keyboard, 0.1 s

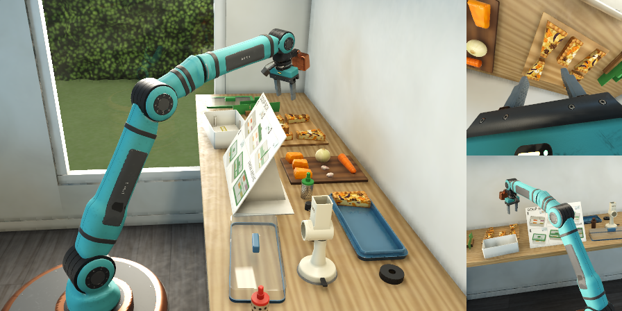R 217 542 1712, 17 97 17, -71 0 71, 63. Base. Camera 761, 0 43 90, 100 -1 0

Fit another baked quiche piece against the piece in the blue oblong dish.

> a2 f24 w4 e7 z3
